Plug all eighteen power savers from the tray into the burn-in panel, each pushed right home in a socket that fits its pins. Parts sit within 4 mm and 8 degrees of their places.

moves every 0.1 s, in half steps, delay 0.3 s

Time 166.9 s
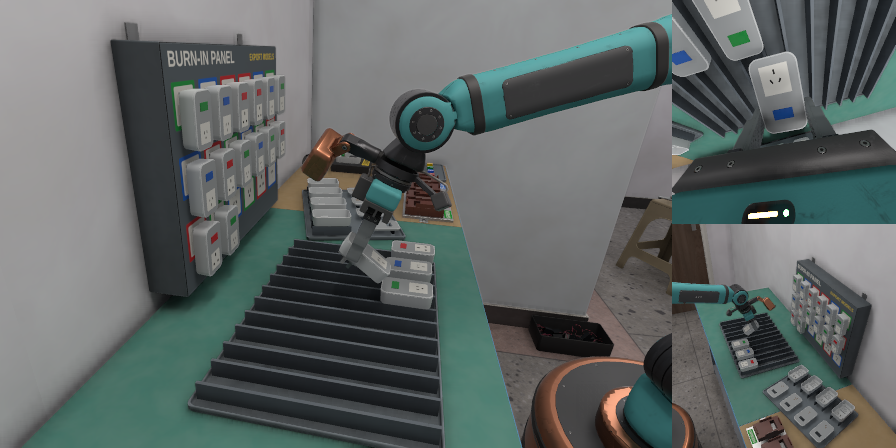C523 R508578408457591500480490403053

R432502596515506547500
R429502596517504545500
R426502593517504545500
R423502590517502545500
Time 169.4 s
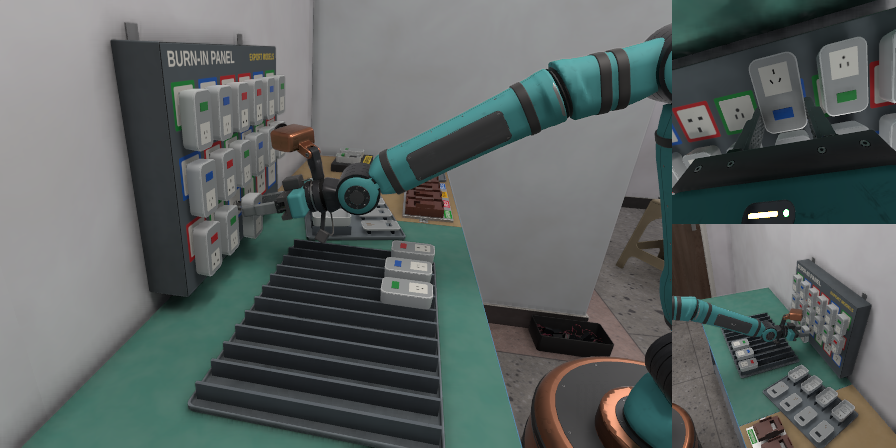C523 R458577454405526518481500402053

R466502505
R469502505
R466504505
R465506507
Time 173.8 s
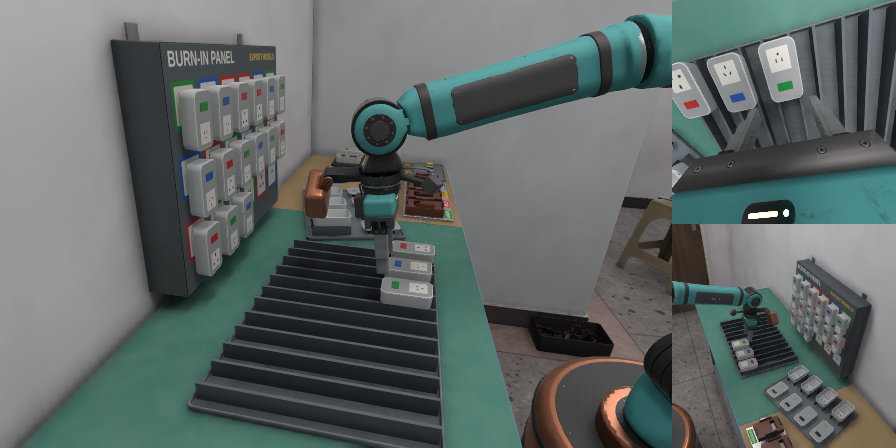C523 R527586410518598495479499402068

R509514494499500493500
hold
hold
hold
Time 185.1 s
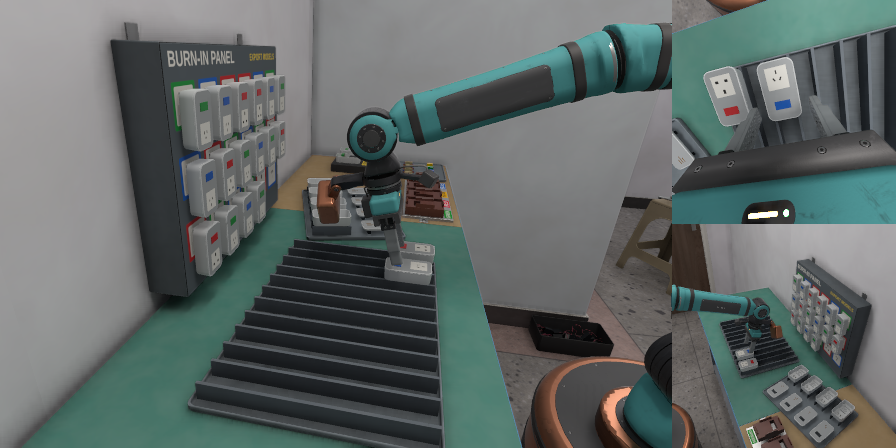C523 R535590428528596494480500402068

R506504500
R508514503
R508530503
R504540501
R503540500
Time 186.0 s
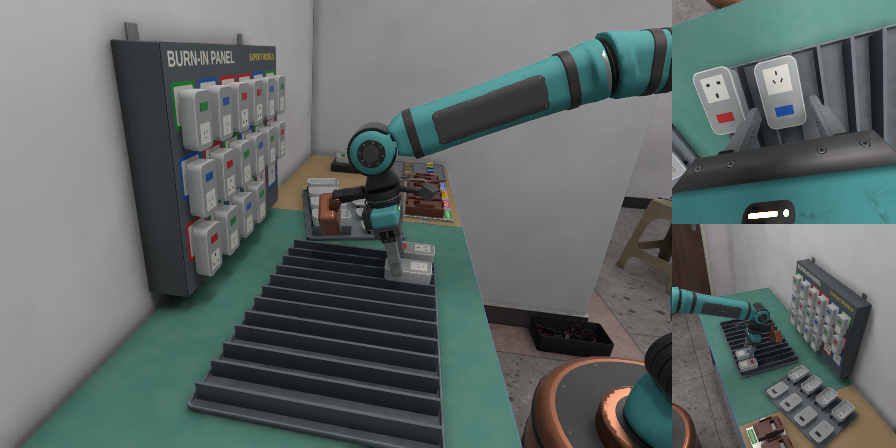C523 R535598429529596494480500402068

R501498499500500500479
hold
hold
R503498500
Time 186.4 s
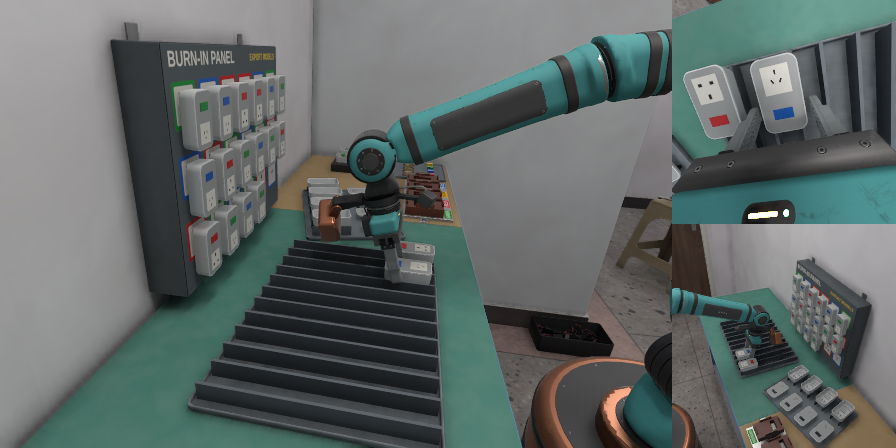C523 R535600428528596494480500402064

R503496500
R503486500
R501470499500500503500
R503444497501500507500
R507420499503500517500
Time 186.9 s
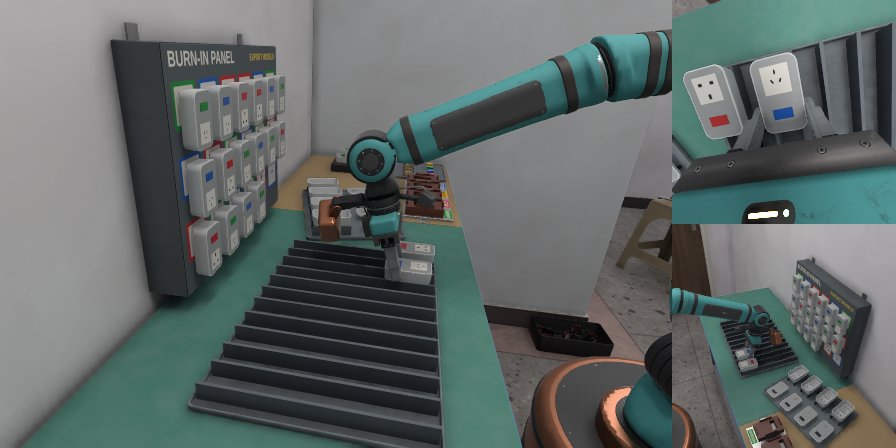C523 R535599429529596494480500402053

R511400503505500528500
R513392513508500540500
R501404541510500544500
R485424573511500545500
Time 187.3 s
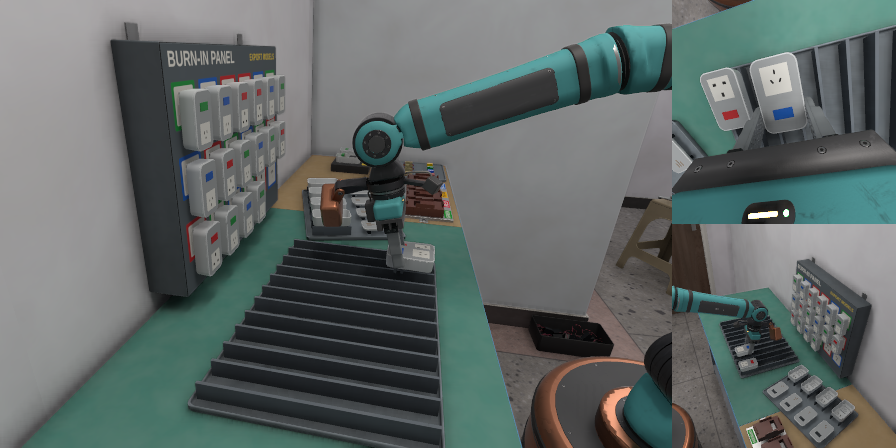C523 R536588429521598495480500402053

R468450602511500545500
R461466614512500547500
R457474619511500548500
R454480619511500548500
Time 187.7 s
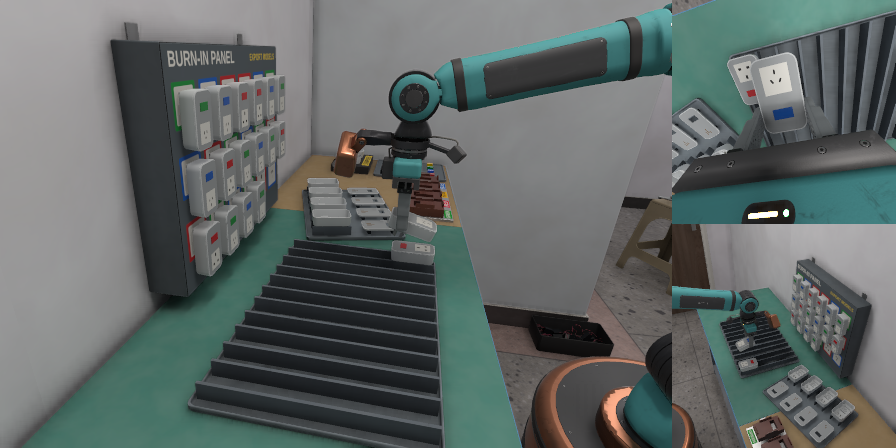C523 R534574439495600500480499402053

R451484619511500548500
R448490618512500547500
R446492616514500548500
R443494616512500550500
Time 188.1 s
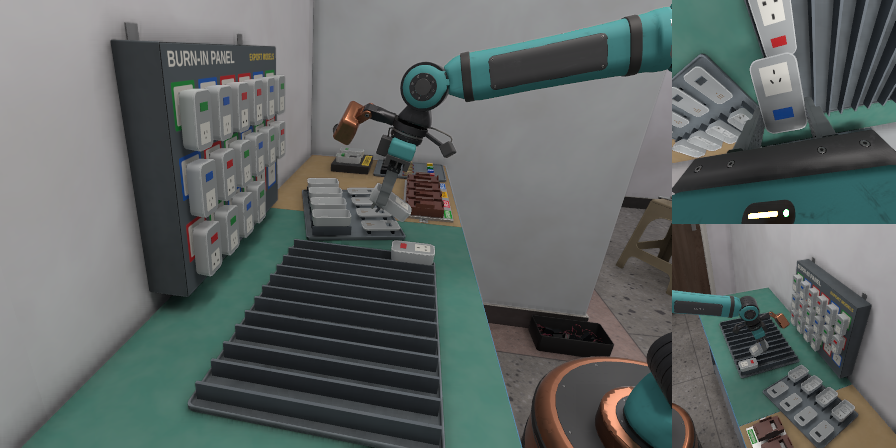C523 R526571459467594505480499402053

R440498613511500548500
R439500611511500548500
R437502607511500545500
R437502601511500545500
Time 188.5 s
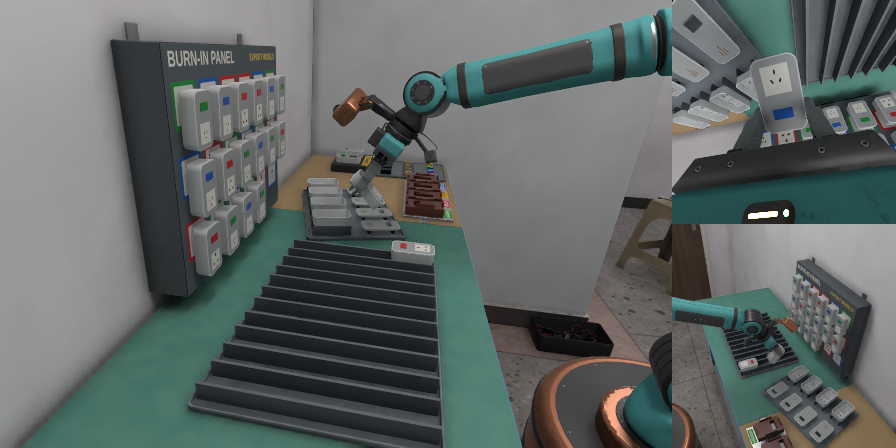C523 R515570479442581511481499402053

R439504592510500541500
R440504582508500540500
R440504570508500537500
R437502562508500534500
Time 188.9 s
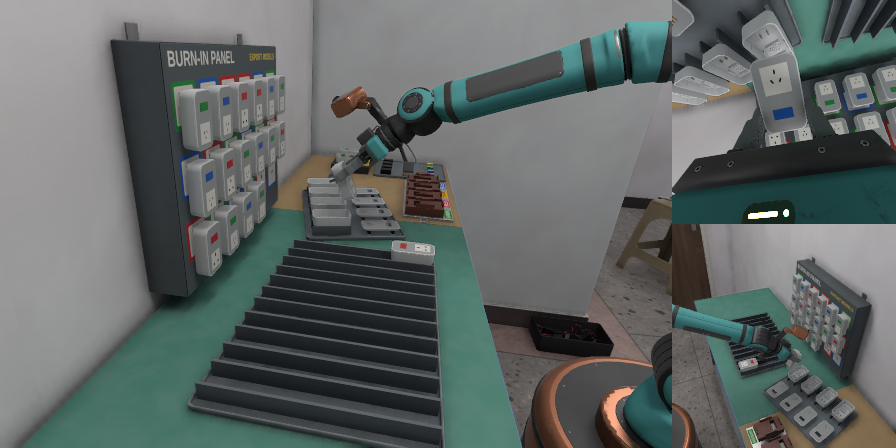C523 R504570496423563514482500402053

R435502553507500533500
R423500542507500533500
R418502533507502533500
R419502524506502525500
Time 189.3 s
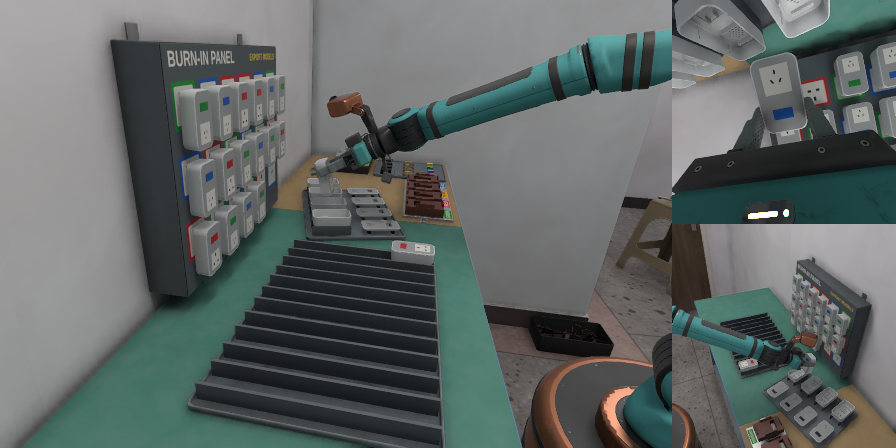C523 R493571507412545516482500402053

R429504517506502517500
R446510511503500509500
R460516508
R476518504
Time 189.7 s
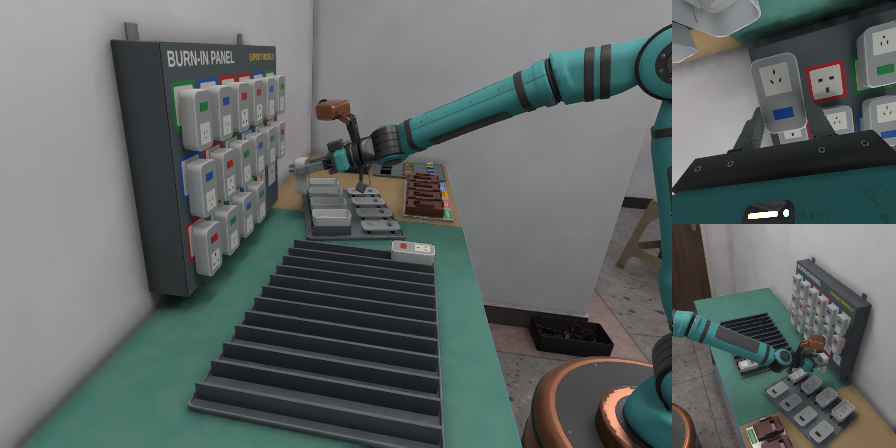C523 R478573512407531518481500402053

R486518503
R494512500
R497508500
R499504499
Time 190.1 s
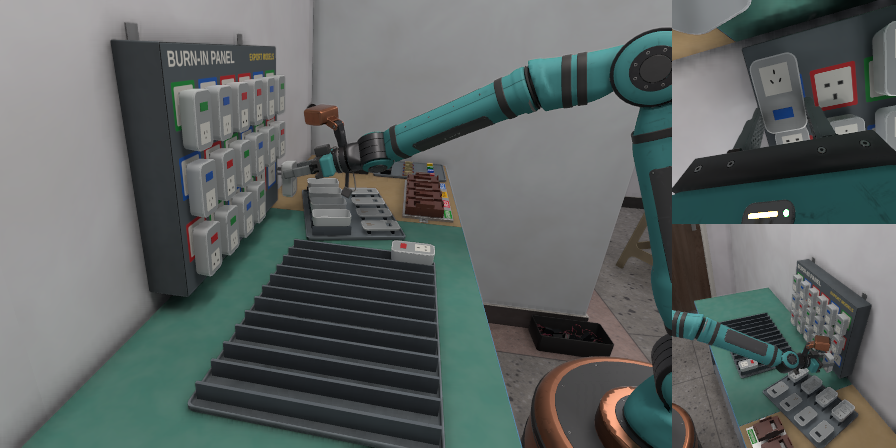C523 R473576513406529518481500402053

hold
hold
hold
R499496499
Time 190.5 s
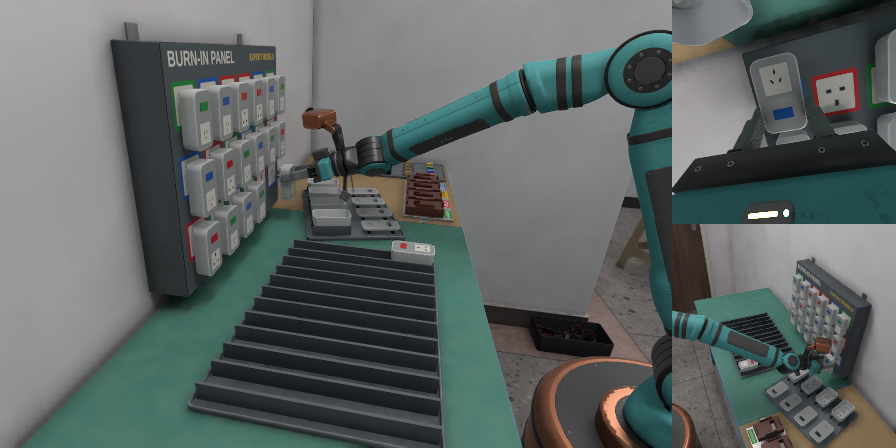C523 R472578513406529518481500402053

R494496500
R489496503
R484496504
R477496503
R473498501
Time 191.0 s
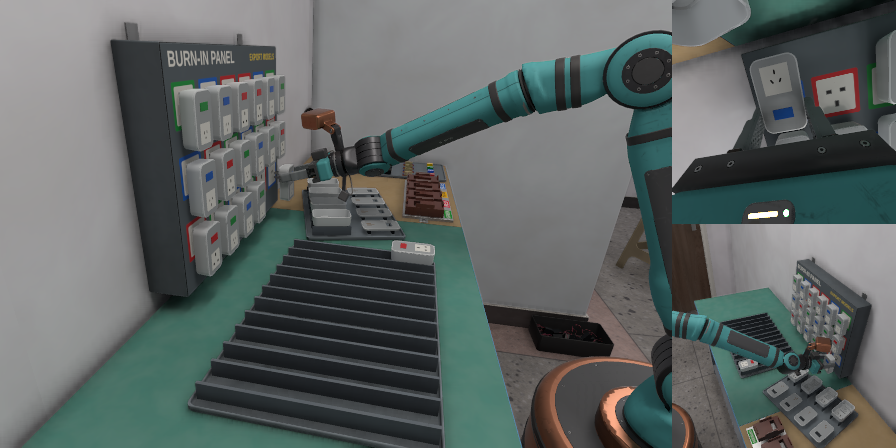C523 R471578514406529518481500402053

R467500501
R463500503
R465502501
R465504501
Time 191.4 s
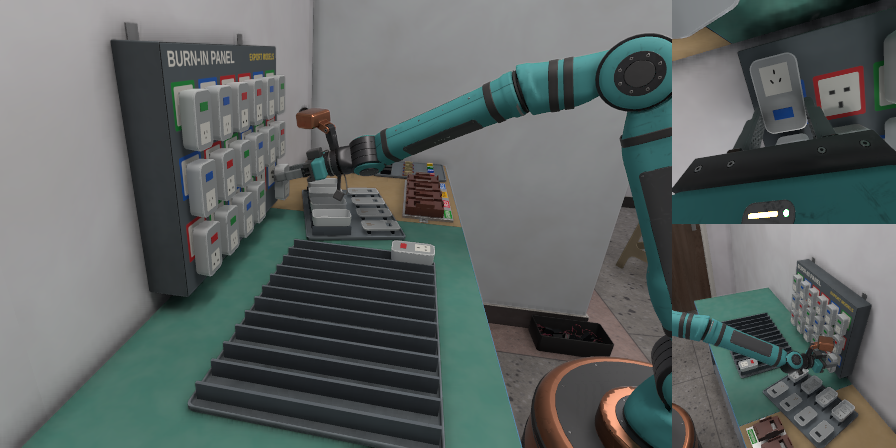C523 R467578514406529518481500402053

R465504501
R463506500
hold
R467504498
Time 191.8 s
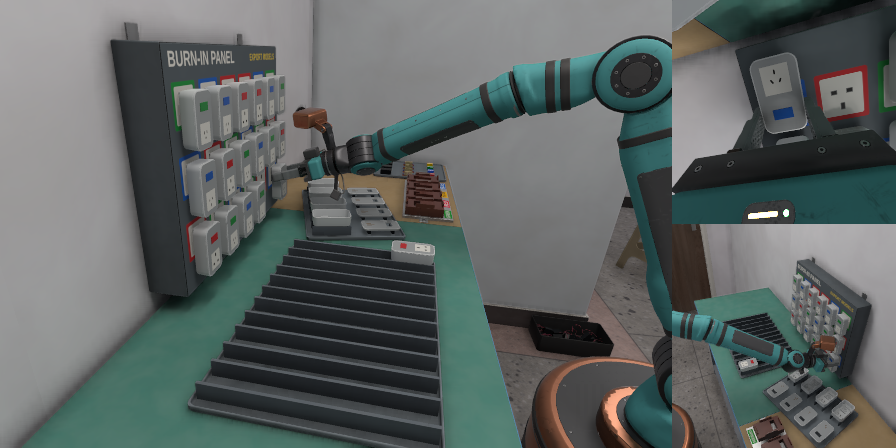C523 R466578515406529519481500402053

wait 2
R486500500
R500498500
R503496500
R501496499500498500515
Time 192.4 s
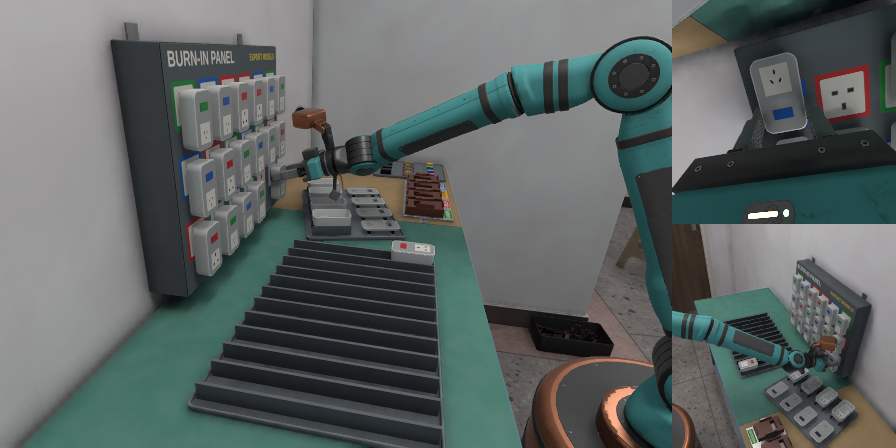C523 R466578515406529518481500402053

hold
hold
hold
R507494499
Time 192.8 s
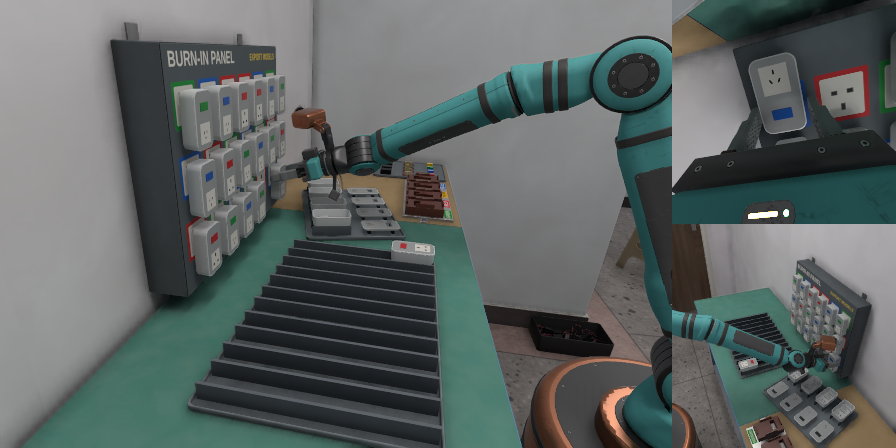C523 R465578514406529517482500402068

R516494496
R530490493
R552488485499500493500
R567486476497500483500
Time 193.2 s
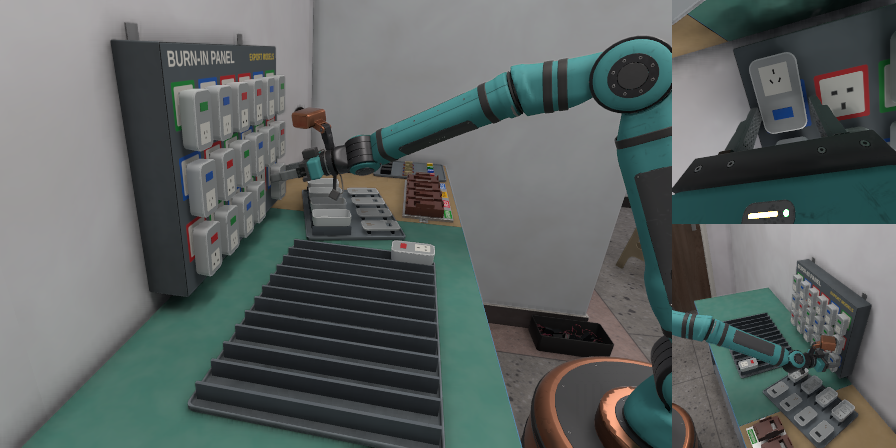C523 R466578514406529517482500402068

R569488468496500476500
R562494464495500472500
R553500462493500470500
R550502459493500470500
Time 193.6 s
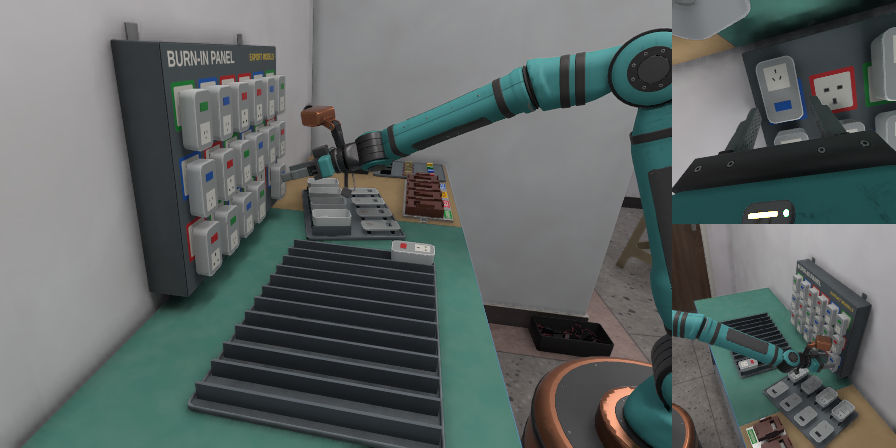C523 R476576511408536517482500402068

R548502458493502467500
R551502452493502467500
R554504449493500465500
R560506444492500460500
